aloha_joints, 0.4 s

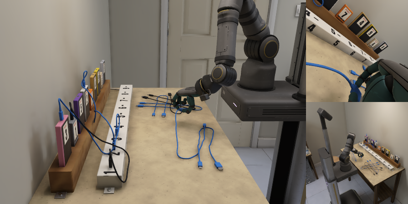R joints -20 31 29 129 96 -67 -28, 386 141 872, 18 -17 -97, 76 -60 25, 5, tips 15 26 90, 16 51 92, 5 38 52. Torso joints 564. Base. Camera 524 1111 1243, -4 -94 -33, -100 4 1
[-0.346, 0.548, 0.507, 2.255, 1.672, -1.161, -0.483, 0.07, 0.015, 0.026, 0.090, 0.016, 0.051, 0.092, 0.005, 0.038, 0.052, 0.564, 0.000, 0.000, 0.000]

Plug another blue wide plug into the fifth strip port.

[-0.362, 0.631, 0.373, 2.215, 1.435, -1.234, 0.168, 0.00, 0.015, 0.035, 0.086, 0.017, 0.042, 0.086, 0.005, 0.038, 0.052, 0.564, 0.000, 0.000, 0.000]
